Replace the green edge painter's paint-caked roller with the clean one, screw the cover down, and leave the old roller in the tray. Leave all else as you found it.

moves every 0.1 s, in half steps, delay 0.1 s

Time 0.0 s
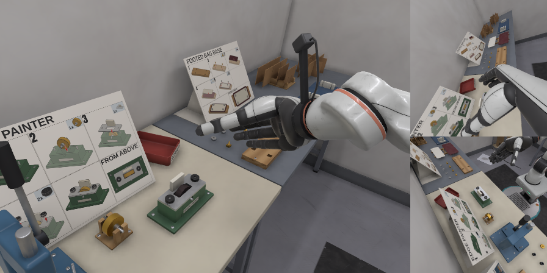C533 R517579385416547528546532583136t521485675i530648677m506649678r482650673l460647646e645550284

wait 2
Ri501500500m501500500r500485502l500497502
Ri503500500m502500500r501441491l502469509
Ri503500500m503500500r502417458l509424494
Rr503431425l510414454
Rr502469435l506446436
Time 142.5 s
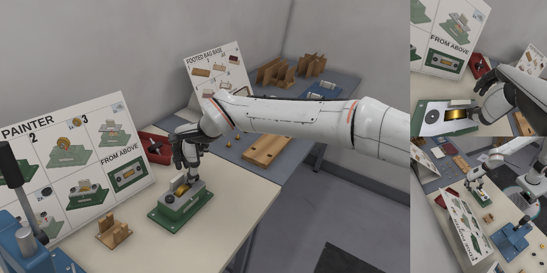C533 R499641422500600500458501591048t526528678i534598678m508597678r486557594l470555584e590553326

R507498530t497510499
R524498525t495509499
R534498515t493505499
R536498499t492500499
R532500487t493496500
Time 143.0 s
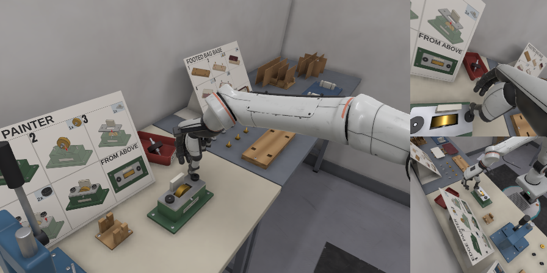C533 R503640428500600500458500591032t523544675i534598678m508597678r486557594l470555584e592553327

R526500479t495493501
R512500474t497489502
R502500471t500488502
R493502472t503489502
R485500476t507489502
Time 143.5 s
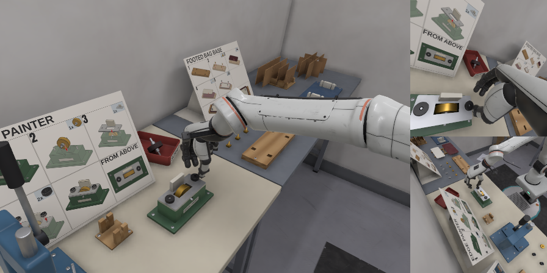C533 R506640423500600500458500591040t513536675i534598678m508597678r486557594l470555584e595551323

R478500483t510493502
R474500491t511499501
R474500501t509505501
R476498512t506508500
R482498521t504510499
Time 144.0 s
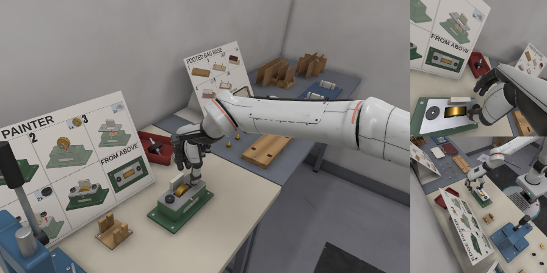C533 R500641421500600500458500591050t524526678i534598678m508597678r486557594l470555584e591552325

R490498530t501511499
R507498530t498510498
R524498525t496508499
R535498514t494505499
R536498499t492501500
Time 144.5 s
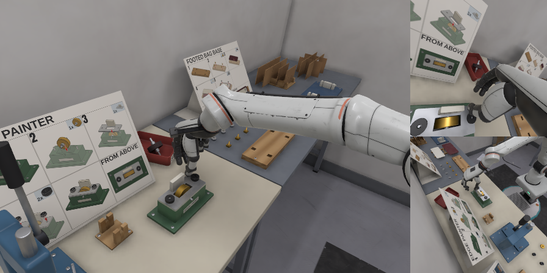C533 R502641428500600500458500591034t526542676i534598678m508597678r486557594l470555584e591553328

R530498487t494497500
R524500481t495493501
R514500475t497489502
R502500471t499487502
R492502471t502487502
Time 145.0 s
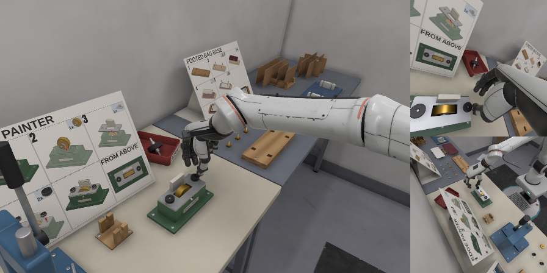C533 R507640424500600500458500591034t515542675i534598678m508597678r486557594l470555584e595551324

R486500475t506488502
R479502482t510491502
R473500490t511498501
R473500502t510503501
R478498513t507507500
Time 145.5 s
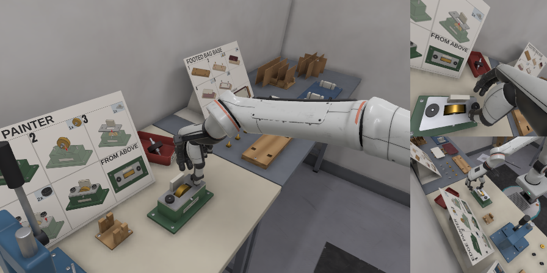C533 R501641420500600500458500591051t522525678i534598678m508597678r486557594l470555584e592552324

R483498522t504509499
R490498527t501511499
R506498529t498511498
R524498525t496509499
R535498514t494505499
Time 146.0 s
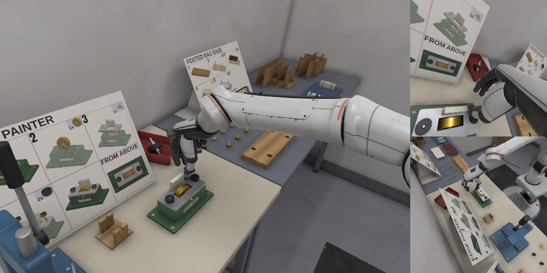C533 R500641427500600499458501591037t529539676i534598678m508597678r486557594l470555584e590554328

R534498501t492501500
R531498488t493497500
R526500479t494493501
R515500474t495489502
R502498471t498487502
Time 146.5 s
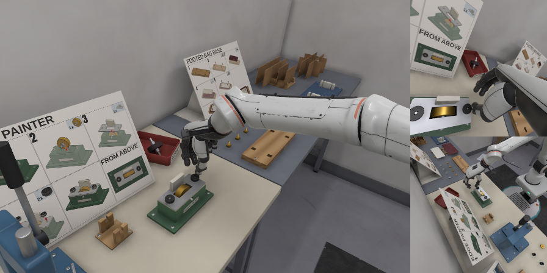C533 R507640425500600500458500591032t517544675i534598678m508597678r486557594l470555584e594551325

R493500472t501487502
R485502476t505488502
R479502482t509492502
R474502491t511497502
R473500502t510503501
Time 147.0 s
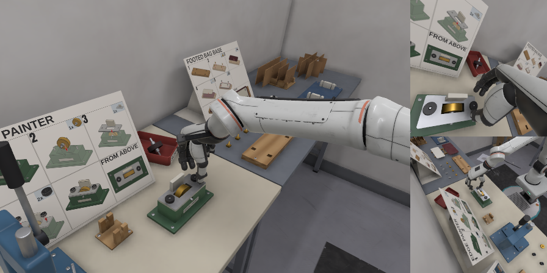C533 R503641420500600500458500591051t518525678i534598678m508597678r486557594l470555584e593551323

R477498510t508507500
R487498508t505510499
Rt502511498
Rt499510498
Rt497508499
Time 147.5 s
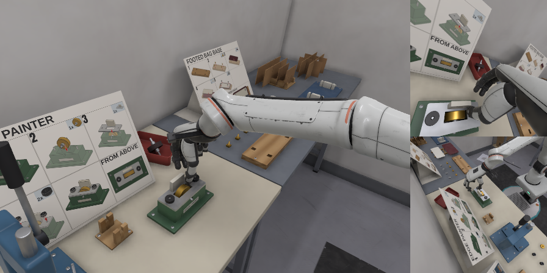C533 R499641422500600500458500591042t527534677i534598678m508597678r486557594l470555584e591552325

R502498501t496506499
R498500513t495504499
R496500525t494502500
R508500529t494500500
R524498525t494499500
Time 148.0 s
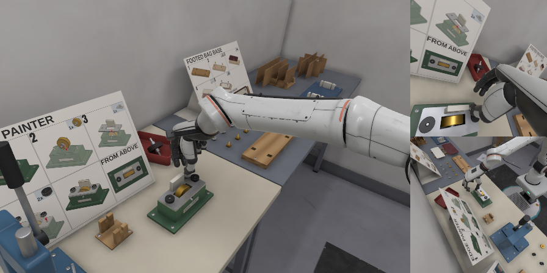C533 R499641426500600499458501591036t525540676i534598678m508597678r486557594l470555584e589554328

R534498515t494497500
R533498500t495495500
R530498487t497494501
R524498478t498491502
R512498474t500491502
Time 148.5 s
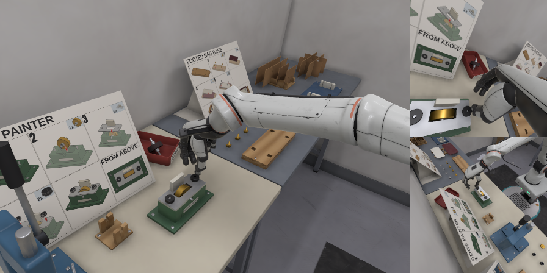C533 R506641426500600500458500591035t517541675i534598678m508597678r486557594l470555584e594552325

R500500473t503491502
R492500474t504492501
R485500476t507493501
R478500483t509496501
R474500491t511500501
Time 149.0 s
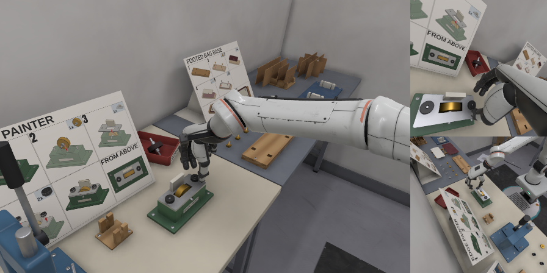C533 R504641421500600500458500591049t514527677i534598678m508597678r486557594l470555584e594551323

R472500501t512505500
R475498514t508508499
R482498524t504510499
R491498528t500510499
R507498528t498507499
